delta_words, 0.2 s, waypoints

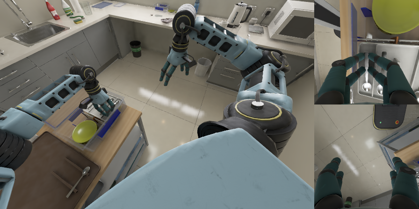R 85 347 399, 0 100 0, -83 0 -55, 112, tips 19 -66 131, 19 66 131, -19 66 131, -19 -66 131. L -265 492 281, 12 97 -23, -90 20 37, 6, tips 19 10 131, 19 -11 130, -19 -9 130, -19 10 131. Base. Camera 578, 0 83 55, 100 0 0

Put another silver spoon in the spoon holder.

R right 0r500500500 L right 0 open 3t500502500i500498500m500498500r500502500 B500500500
